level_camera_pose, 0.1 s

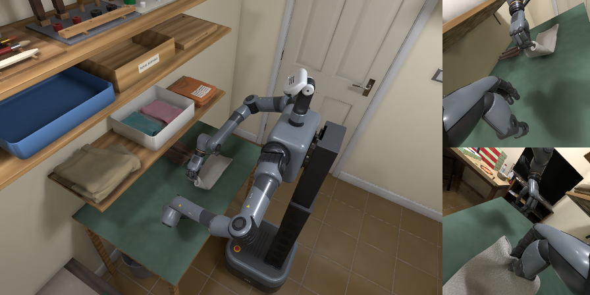R -69 1252 995, -7 99 -9, -49 -12 -86, 0, tips 16 30 123, 23 46 123, 6 46 124, -13 48 121. L -154 1246 724, 1 100 0, 28 0 -96, 50, tips 17 -13 124, 27 -80 125, 6 -80 125, -16 -80 121. Base. Camera 1365, 5 71 70, 100 -7 0
R483813499493599491451488414000t500500500i500500500m500500500r500500500 L462811431501600500528500404050t500500500i500500500m500500500r500500500 B500500500

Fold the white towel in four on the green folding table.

R485810502492599488452486413000t505534486i499483492m500492495 Lr500501500
